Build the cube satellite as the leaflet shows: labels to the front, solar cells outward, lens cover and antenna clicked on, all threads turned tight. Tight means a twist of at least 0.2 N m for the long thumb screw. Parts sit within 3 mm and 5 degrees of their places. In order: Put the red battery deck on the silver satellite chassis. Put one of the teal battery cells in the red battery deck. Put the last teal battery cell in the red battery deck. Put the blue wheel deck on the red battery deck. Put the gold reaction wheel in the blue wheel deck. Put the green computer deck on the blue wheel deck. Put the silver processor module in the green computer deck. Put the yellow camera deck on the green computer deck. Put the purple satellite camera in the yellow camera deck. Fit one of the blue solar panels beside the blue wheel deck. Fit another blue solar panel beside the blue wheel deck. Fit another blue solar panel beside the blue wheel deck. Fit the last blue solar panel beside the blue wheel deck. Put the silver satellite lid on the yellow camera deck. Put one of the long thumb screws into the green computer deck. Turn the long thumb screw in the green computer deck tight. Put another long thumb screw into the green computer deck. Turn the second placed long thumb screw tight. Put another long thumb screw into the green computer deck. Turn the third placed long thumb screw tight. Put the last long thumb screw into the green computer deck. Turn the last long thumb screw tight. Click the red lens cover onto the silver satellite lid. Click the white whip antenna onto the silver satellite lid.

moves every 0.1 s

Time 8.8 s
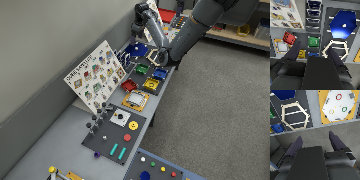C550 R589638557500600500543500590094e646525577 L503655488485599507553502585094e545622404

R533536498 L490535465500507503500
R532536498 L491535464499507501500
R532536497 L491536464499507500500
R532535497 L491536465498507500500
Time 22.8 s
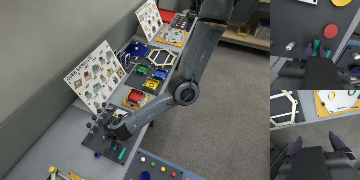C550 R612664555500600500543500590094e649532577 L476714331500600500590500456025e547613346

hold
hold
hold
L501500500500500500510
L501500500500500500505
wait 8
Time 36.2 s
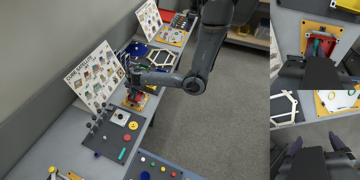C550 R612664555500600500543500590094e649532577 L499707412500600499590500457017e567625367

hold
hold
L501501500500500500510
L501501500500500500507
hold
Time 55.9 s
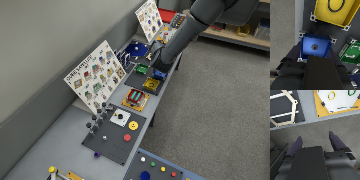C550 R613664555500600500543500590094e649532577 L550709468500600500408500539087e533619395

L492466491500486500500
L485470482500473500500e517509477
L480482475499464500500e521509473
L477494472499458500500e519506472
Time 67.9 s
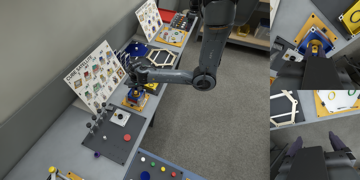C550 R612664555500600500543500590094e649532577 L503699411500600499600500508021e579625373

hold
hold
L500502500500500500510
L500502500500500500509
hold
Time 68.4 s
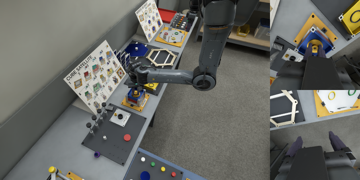C550 R612664555500600500543500590094e649532577 L503699411500600499600500508021e579625374

hold
hold
hold
hold
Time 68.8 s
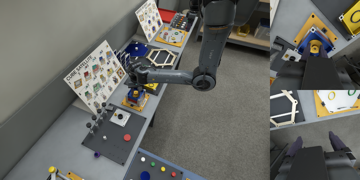C550 R612664555500600500543500590094e649532577 L503700411500600499600500508031e578625373

hold
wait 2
L500484502
L501470506500498500512
L504474522500490500500
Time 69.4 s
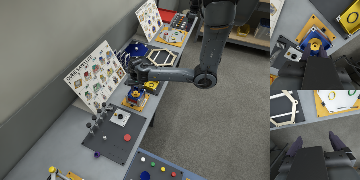C550 R612664555500600500543500590094e649532577 L503693412500600499600500509030e581625378

L507485538500483500525
L508495547500480500500
L509501550500479500526
L509505551500479500500
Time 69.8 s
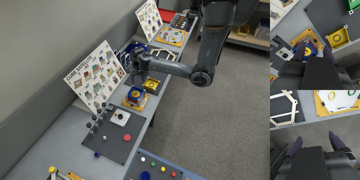C550 R612664555500600500543500590094e649532577 L506690431500600499593500538066e578626380

L508508551501479500509
L508510551501479500500
L509512550501480500508
L509513549501480500500
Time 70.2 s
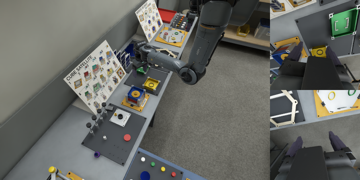C550 R612664555500600500543500590094e649532577 L510694454500600499576500565083e567627386

L509514549501480500509
L508513550501480501500
L508513547500480501500
L507514537500484500500
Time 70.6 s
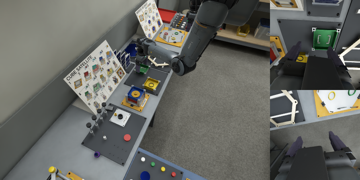C550 R612664555500600500543500590094e649532577 L514701475500600499552501586092e560625400

L505515526501490500500
L502509512501495500500
L500502503
hold
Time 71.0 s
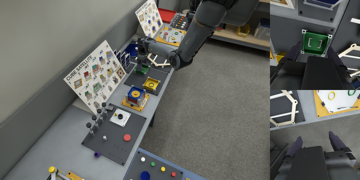C550 R612664555500600500543500590094e649532577 L516704482500600500542500591092e558624407

hold
hold
hold
hold
L501509501
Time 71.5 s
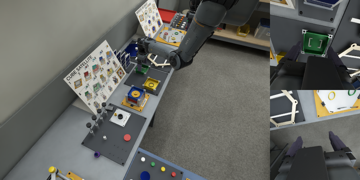C550 R612664555500600500543500590094e649532577 L516705482500600500543500590092e558624406

L501517501
L500519501
L499517501
L500510500
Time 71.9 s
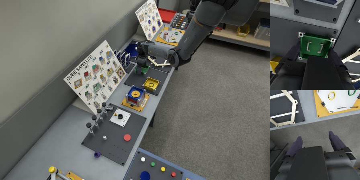C550 R612664555500600500543500590094e649532577 L516713483500600500543500590092e557623410

hold
hold
L500501500500500500460
L500501500500500500460
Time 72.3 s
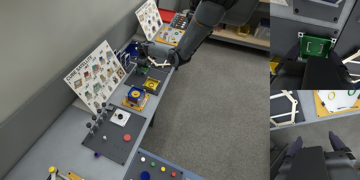C550 R612664555500600500543500590094e649532577 L516713482500600500543500590092e557623410

L500500500500500500460
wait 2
L500500500500500500460
L500500500500500500490
L500500500500500500490
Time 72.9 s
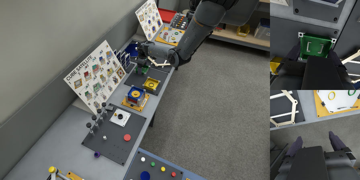C550 R612664555500600500543500590094e649532577 L516713482500600500543500590087e557623410

L500500500500500500490
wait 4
L499486495
L498473488
L495473473
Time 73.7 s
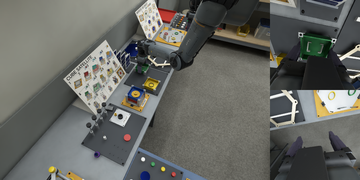C550 R612664555500600500543500590094e649532577 L515706479500600500543500590087e559624405

L493479460
L492483453
L492484453
L492484453
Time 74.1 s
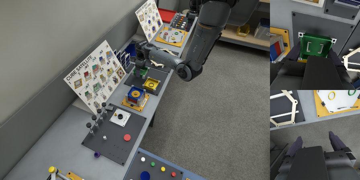C550 R612664555500600500543500590094e649532577 L511698458500600501543499590087e566627390

L492485453
L492485453
L492486454
L491491452
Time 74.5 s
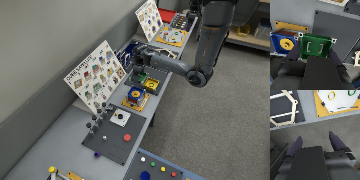C550 R612664555500600500543500590094e649532577 L508692437500600501543499590087e576626380

L491497451
L492499452
L492500454
L493503462
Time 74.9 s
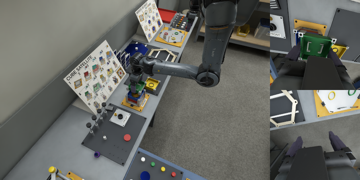C550 R613664555500600500543500590094e649532577 L504691416500600501543499590087e585625379

L495505473
L498503486
hold
hold
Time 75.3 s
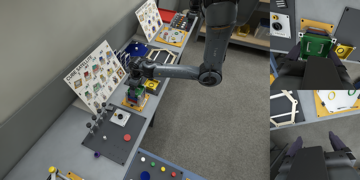C550 R613664555500600500543500590094e649532577 L503693411500600500543500590087e587625380

L499500500
hold
hold
hold
L500502500
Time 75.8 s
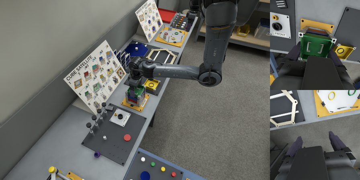C550 R612664555500600500543500590094e649532577 L503693411500600500543500590087e587625379

L499505500
L499506500
L500506500
hold
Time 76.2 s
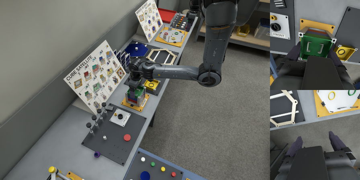C550 R612664555500600500543500590094e649532577 L503695411500600500543500590087e586625379

hold
L500502500500500500510
hold
hold
hold
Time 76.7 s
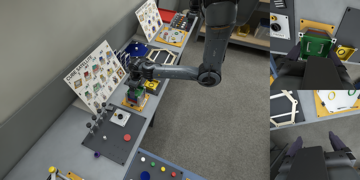C550 R612664555500600500543500590094e649532577 L503695411500600500543500590091e586625379

hold
hold
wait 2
L500483500
L499467500499503500495
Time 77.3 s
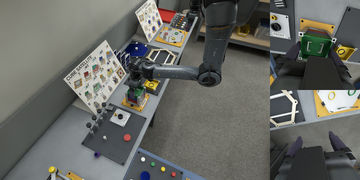C550 R612664555500600500543500590094e649532577 L503693411500600500543500590094e586625380

L494465497496517500500
L489470492493533499488
L486480490491542499500
L485490490491545499494
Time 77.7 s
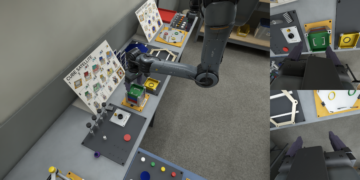C550 R612664555500600500543500590094e649532577 L498680408498600491577507563082e582625378

L484496490491545498500
L483497490491545499494
L483497491491545499500
L483498490491545499493
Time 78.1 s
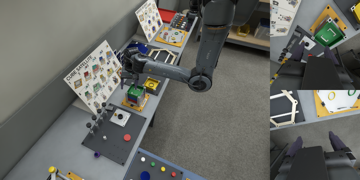C550 R612664555500600500543500590094e649532577 L491678404490598481599510497070e573625371

L481497491491545500500
L480497491492545501493
L478497490492545501500
L476496490492545502491
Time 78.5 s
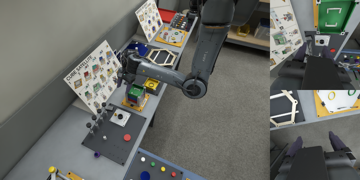C550 R613664555500600500543500590094e649532577 L482677400474595480573506432056e563622359

L472496488494545503500e465472447
L469496486495545504490e465461442
L465495486497545506500e466452443
L463498487499543506500e470451453
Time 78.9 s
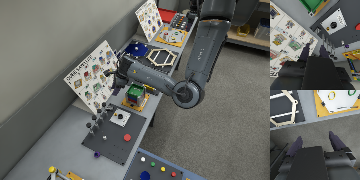C550 R613664555500600500543500590094e649532577 L468675394459591495511500401037e547606334

L473517490500530505500e482470476
L486539496501516503500e494494497
L496552500e500511510
L498552500501501501500e501517517
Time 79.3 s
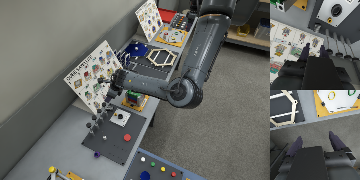C550 R613664555500600500543500590094e649532577 L461690391456590508480499402037e542601331

L499547501e501517519
L500539501e501515518
L501522501
L501507501
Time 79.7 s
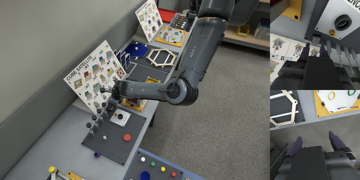C550 R613664555500600500543500590094e649532577 L460706391456589509480500402037e542606338

hold
hold
hold
hold
hold
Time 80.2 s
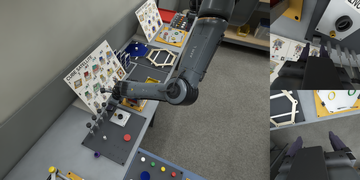C550 R612664555500600500543500590094e649532577 L461706391456589509480500402037e542607338

L500504500498500500500
L500509499496500499500
L500512500
L500513499
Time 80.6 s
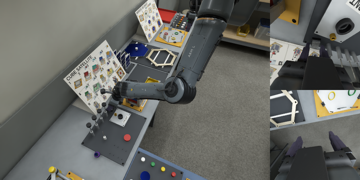C550 R612664555500600500543500590094e649532577 L460710391456590506480497402037e541608340

L500509499
hold
hold
L500499500500500500463
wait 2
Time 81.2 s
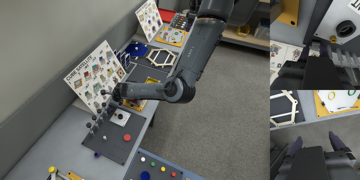C550 R612664555500600500543500590094e649532577 L460711391456590506480497402037e541609342

hold
hold
hold
hold
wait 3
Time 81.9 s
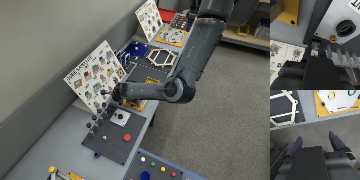C550 R612664555500600500543500590094e649532577 L460711391456590506480497402025e541609342

L501484500
L501465500
L500452500
L504450502500498500500e505486481
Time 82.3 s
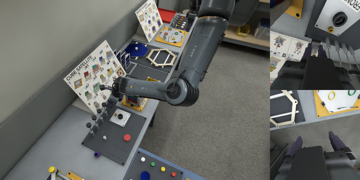C550 R612664555500600500543500590094e649532577 L461698391456590506480496402025e541604334

L518459510500490500500
L533471518501482500500
L542483523501476500500
L544490524500472501500
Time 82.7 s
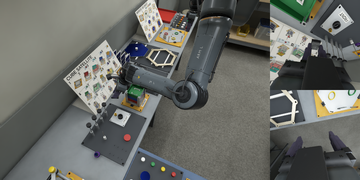C550 R612664555500600500543500590094e649532577 L473684397456590496505497400025e549605332

L543495523501464501500
L540498519501456501500
L538500517500453501500
L536501516500454502500
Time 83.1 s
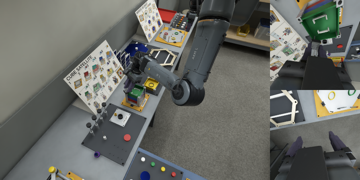C550 R612664555500600500543500590094e649532577 L492683406465589471562499422025e548611342

L531504514500461501500
L524507511500470501500
L514505506500483500500
hold
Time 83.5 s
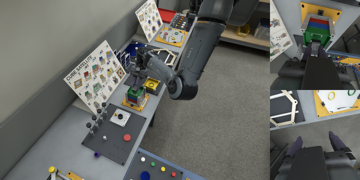C550 R613664555500600500543500590094e649532577 L502685410480589459590501457025e548617351

hold
hold
hold
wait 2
L500506501
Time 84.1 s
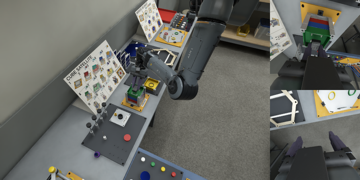C550 R612664555500600500543500590094e649532577 L502685410480589459590500457025e548617352

L500512501500499500500
L500513501
L500511500
L500509500501500500500
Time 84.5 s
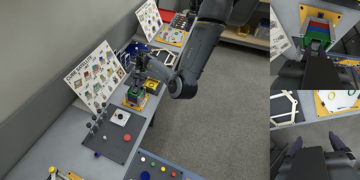C550 R612664555500600500543500590094e649532577 L502690410481589458591500458025e548618353

L500507500
hold
hold
L500502500500500500515
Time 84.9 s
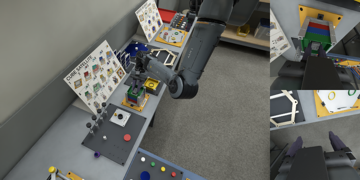C550 R612664555500600500543500590094e649532577 L502692410481589459591500458025e549618354

hold
hold
hold
hold
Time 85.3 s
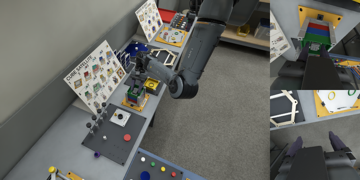C550 R612664555500600500543500590094e649532577 L502692410481589459591500458040e549618354

hold
hold
hold
L503486504501500500503
L508474510503500499523
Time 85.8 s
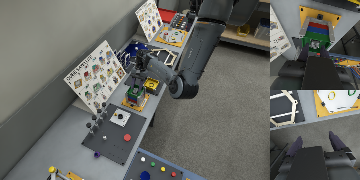C550 R612664555500600500543500590094e649532577 L503688412481590460591501458041e549618353

L520484522509501496500
L532502535514502493530
L537516540514502492500
L534524538514502493511
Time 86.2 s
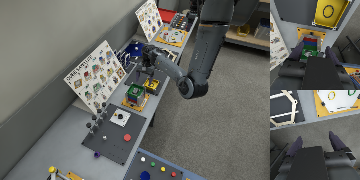C550 R613664555500600500543500590094e649532577 L517690426490597479590500456084e561622358

L531529535513502494500
L531532533512502494507
L526529529511501495500
L521523523510501496500
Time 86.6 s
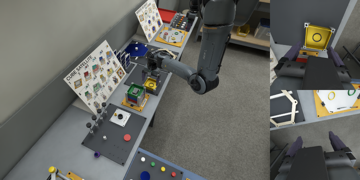C550 R613664555500600500543500590094e649532577 L529703440499600496589500454094e576624368

L512513513
hold
hold
hold
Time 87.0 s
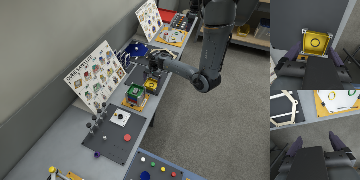C550 R612664555500600500543500590094e649532577 L531705442499600499588500453094e580625370

hold
hold
hold
L501508500501500499500e506500506
L501516500e506501510
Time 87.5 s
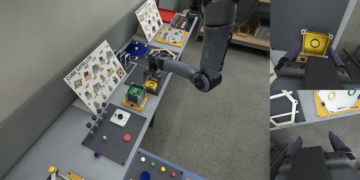C550 R612664555500600500543500590094e649532577 L532708442500600500588500453094e581625371

L501518500e502501508
L499516500
L499510500
hold
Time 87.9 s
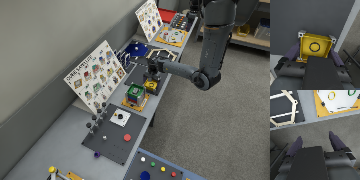C550 R612664555500600500543500590094e649532577 L531713442500600500588500453094e581625374

hold
L500500500500500500460
L501500500500500500460
L500500500500500500460
hold
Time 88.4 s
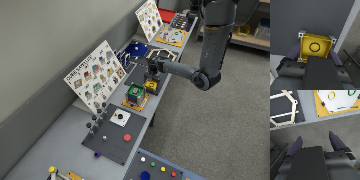C550 R613664555500600500543500590094e649532577 L532713442500600500588500453088e581625374

L500500500500500500490
L500500500500500500490
L500500500500500500490
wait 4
L498484498
L495468495
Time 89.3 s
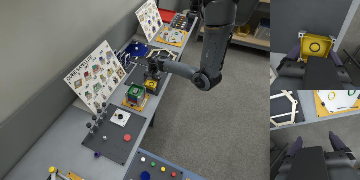C550 R613664555500600500543500590094e649532577 L531708442500600500588500453087e581625373

L489460488
L484457482500499500500
L481457479
L480460477500499500500
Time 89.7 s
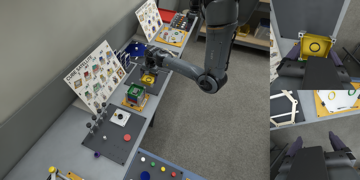C550 R612664555500600500543500590094e649532577 L524689433500600501589500454087e585623368

L474474472
L469490466500499500500
L466498463500498500500
L467500463
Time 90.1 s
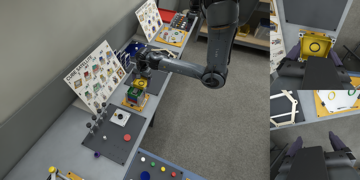C550 R613664555500600500543500590094e649532577 L510685418500600501590500456087e590623375

L473503470499499500500
L480505479499499500500
L489504490
hold
